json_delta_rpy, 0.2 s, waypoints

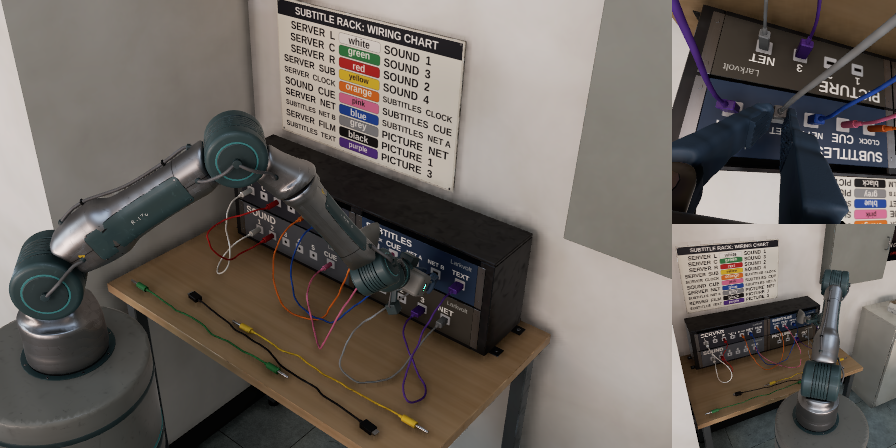R 594 -500 180, 84 -9 -54, 19 97 13, 15. Base. Camera -738 -980 1170, 76 40 -52, 46 -89 -1

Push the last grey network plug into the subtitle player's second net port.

{"arm": {"position": {"x": 5.6, "y": -1.0, "z": -0.8}, "grip": 0.09}}
